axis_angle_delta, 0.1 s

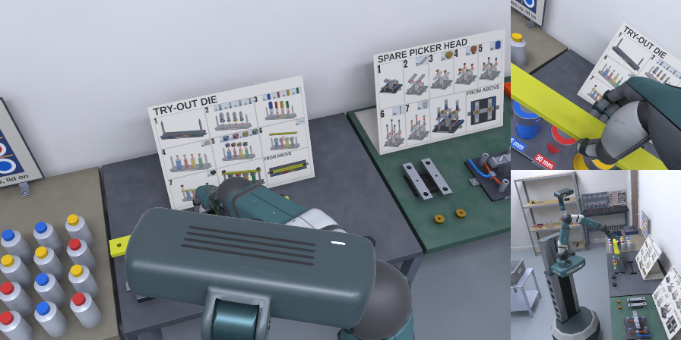R 295 479 217, -20 10 -98, 72 69 -7, 32, tips 16 24 124, 22 70 125, 5 71 125. Base. Camera -201 78 1166, 56 30 -77, 46 -89 -1

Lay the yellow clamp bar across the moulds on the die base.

position: 0.8 -0.2 -0.6; rotation: -0.11 -0.99 0.00 0.8; gripper: 1.7; thumb: 0.5 3.6 -1.4; index: -0.2 -2.5 -0.8; middle: 0.0 -1.3 -0.4
base: 0.0 0.0 0.0
